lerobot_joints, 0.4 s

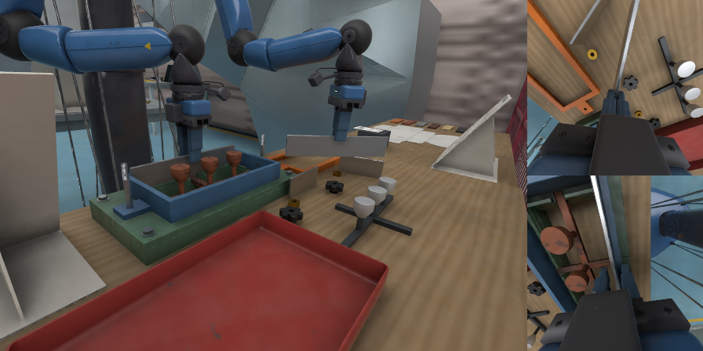R joints -36 -16 112 0 -96 130, 288 -67 94, 0 0 -100, -100 8 0, 24. L joints 0 15 86 0 -101 44, 527 213 136, 0 0 -100, 69 -73 0, 6. Torso joints 816. Base. Camera 754 -464 279, -52 78 -36, 82 57 5
{"right_j1.pos": -35.7, "right_j2.pos": -16.1, "right_j3.pos": 112.2, "right_j4.pos": -0.1, "right_j5.pos": -96.0, "right_j6.pos": 130.4, "right_grip.pos": 25, "left_j1.pos": -0.3, "left_j2.pos": 14.6, "left_j3.pos": 86.0, "left_j4.pos": 0.1, "left_j5.pos": -100.6, "left_j6.pos": 43.7, "left_grip.pos": 6, "t1.pos": 815.6, "forward.pos": 0.0, "left.pos": 0.0, "turn_left.pos": 0.0}

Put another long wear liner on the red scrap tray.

{"right_j1.pos": -35.7, "right_j2.pos": -16.3, "right_j3.pos": 112.4, "right_j4.pos": -0.1, "right_j5.pos": -95.9, "right_j6.pos": 130.4, "right_grip.pos": 25, "left_j1.pos": 2.7, "left_j2.pos": 16.4, "left_j3.pos": 72.3, "left_j4.pos": -0.1, "left_j5.pos": -88.3, "left_j6.pos": 37.2, "left_grip.pos": 0, "t1.pos": 815.8, "forward.pos": 0.1, "left.pos": 0.0, "turn_left.pos": 0.0}
